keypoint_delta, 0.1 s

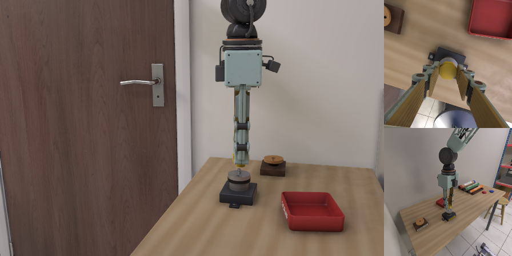R 114 271 906, 0 100 0, -8 0 -100, 39. Camera 391, 0 23 97, 100 1 0

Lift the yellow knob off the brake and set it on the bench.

R544492509502500492498500510
